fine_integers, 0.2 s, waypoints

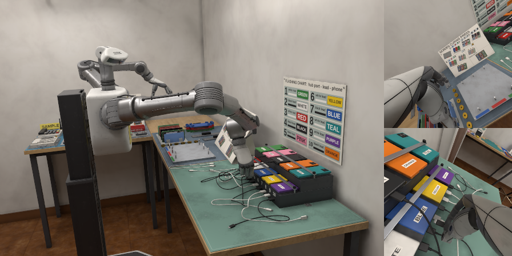R 624 -281 65, 14 29 -94, -7 -95 -31, 0, tips 18 44 124, 20 58 124, 7 48 71, -11 45 63. L 356 449 333, 0 0 -100, -100 0 0, 104, tips 9 10 133, 25 -112 135, 6 -113 135, -11 -113 131. Base. Camera 86 -1536 633, 22 95 -24, 97 -24 -5
62378,-28104,6518,-28253,1343,-1876,0,1845,4407,12363,1978,5757,12443,739,4807,7081,-1090,4512,6283,35603,44882,33256,22206,-22204,-28,10370,877,993,13308,2487,-11245,13485,648,-11259,13530,-1136,-11323,13129,0,0,0

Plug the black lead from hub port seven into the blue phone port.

62406,-28082,6577,-28386,1224,-2177,0,1944,4981,12134,2038,5326,12219,738,4813,7055,-1092,4501,6335,35587,44879,33261,22214,-22212,-29,10370,877,992,13309,2491,-11245,13485,648,-11259,13531,-1139,-11323,13130,1,0,0
